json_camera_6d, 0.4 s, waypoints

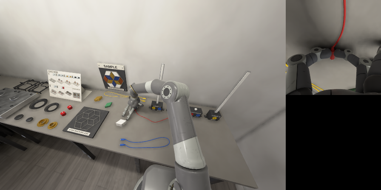R -85 151 958, -6 72 69, -64 51 -58, 4, tips 0 -17 156, 30 123 159, 0 11 158, -30 120 161. Base. Camera 752, 0 -75 -66
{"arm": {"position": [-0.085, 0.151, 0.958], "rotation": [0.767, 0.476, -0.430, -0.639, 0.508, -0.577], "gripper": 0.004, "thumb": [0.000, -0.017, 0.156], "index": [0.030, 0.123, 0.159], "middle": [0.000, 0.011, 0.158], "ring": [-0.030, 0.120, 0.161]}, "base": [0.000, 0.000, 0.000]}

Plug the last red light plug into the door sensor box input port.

{"arm": {"position": [-0.084, 0.151, 0.959], "rotation": [0.766, 0.477, -0.430, -0.640, 0.509, -0.575], "gripper": 0.000, "thumb": [0.000, 0.005, 0.142], "index": [0.030, 0.110, 0.169], "middle": [0.000, -0.023, 0.132], "ring": [-0.030, 0.109, 0.169]}, "base": [0.000, 0.000, 0.000]}
